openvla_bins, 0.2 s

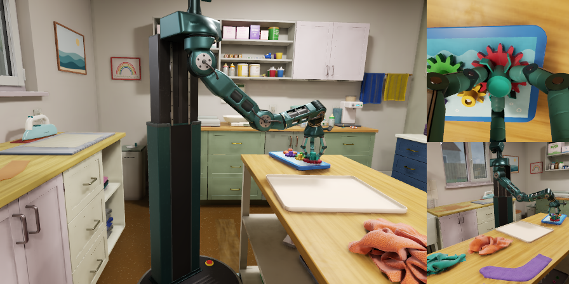R 491 59 1263, 6 97 25, -27 26 -93, 33, tips 0 -24 151, 22 13 152, -22 12 152. Base. Camera 351, 2 -98 -19

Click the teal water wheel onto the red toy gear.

128 128 128 128 128 128 72 128 127 128 128 128 128 128 128 128 128 128 128
